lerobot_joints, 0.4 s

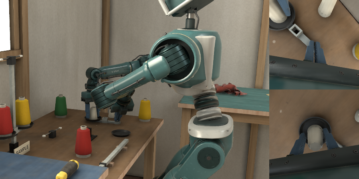R joints 65 33 -78 83 -110 84 83, 507 -167 35, 0 2 -100, -57 -82 -1, 48. L joints 59 0 -95 92 34 -62 48, 383 -182 27, 34 -45 -83, -80 -61 0, 5. Torso joints 354. Base. Camera -166 1551 550, 25 -95 -20, -96 -27 4
{"right_j1.pos": 64.7, "right_j2.pos": 33.0, "right_j3.pos": -78.4, "right_j4.pos": 82.9, "right_j5.pos": -110.0, "right_j6.pos": 84.1, "right_j7.pos": 83.0, "right_grip.pos": 43, "left_j1.pos": 58.7, "left_j2.pos": 0.3, "left_j3.pos": -94.8, "left_j4.pos": 91.8, "left_j5.pos": 33.7, "left_j6.pos": -61.8, "left_j7.pos": 48.1, "left_grip.pos": 4, "t1.pos": 353.8, "forward.pos": 0.0, "left.pos": 0.0, "turn_left.pos": 0.0}

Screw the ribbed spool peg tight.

{"right_j1.pos": 67.8, "right_j2.pos": 33.4, "right_j3.pos": -82.9, "right_j4.pos": 82.6, "right_j5.pos": -106.9, "right_j6.pos": 81.9, "right_j7.pos": 28.0, "right_grip.pos": 43, "left_j1.pos": 58.8, "left_j2.pos": 0.3, "left_j3.pos": -94.8, "left_j4.pos": 91.8, "left_j5.pos": 33.7, "left_j6.pos": -61.8, "left_j7.pos": 48.0, "left_grip.pos": 0, "t1.pos": 353.8, "forward.pos": 0.0, "left.pos": 0.0, "turn_left.pos": 0.0}
